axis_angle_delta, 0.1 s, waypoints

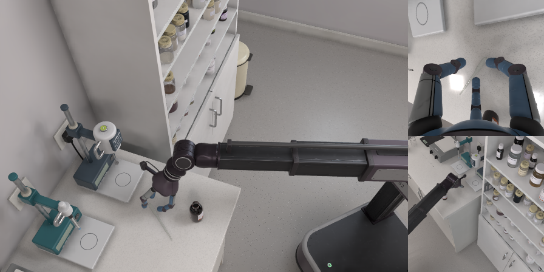R 902 -368 960, 52 0 -86, -85 -16 -51, 44, tips 0 -30 147, 26 15 147, -26 15 147. Camera 966 213 2139, -23 -52 -82, -91 42 -1

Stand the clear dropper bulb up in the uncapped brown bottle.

position: 0.2 0.1 -2.5; rotation: 0.00 1.00 0.00 14.7; gripper: 4.4; thumb: 0.0 -0.1 0.0; index: 0.1 0.0 0.1; middle: 0.0 0.0 0.0
